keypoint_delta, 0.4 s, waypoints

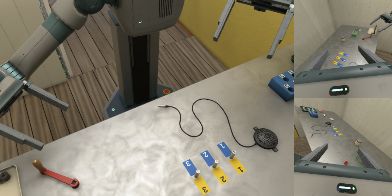R -257 557 354, 86 43 -26, -22 -15 -97, 128. L 243 406 498, -43 51 -75, -87 1 50, 128. Camera 767, 0 78 62, 100 1 0

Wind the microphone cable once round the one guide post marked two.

R500487500 L500486500
